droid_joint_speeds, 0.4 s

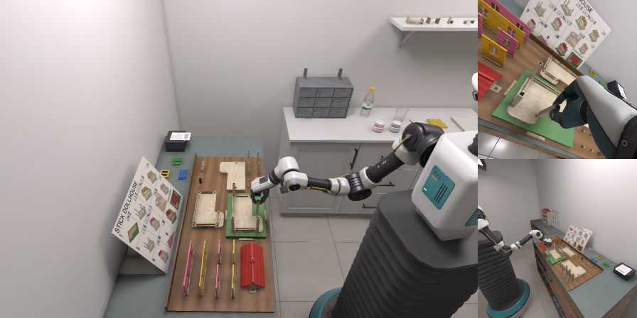R joints 14 17 98 6 -74 15, 521 -349 137, 4 -1 -100, 97 -24 4, 1, tips 15 35 125, 16 58 126, 7 44 64, -10 42 58, -22 41 52. Torso joints 457. Base. Camera 761 528 1119, -13 -76 -63, -99 17 0

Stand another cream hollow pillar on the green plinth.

[-0.01, -0.01, -0.04, -0.01, 0.05, 0.00, 1.00, 0.000, 0.000, 0.000, 0.000, 0.000, 0.000, 0.000, 0.000, 0.000, 0.000, 0.000, 0.000, 0.000, 0.000, 0.000, 0.000, 0.000, 0.000, 0.000]
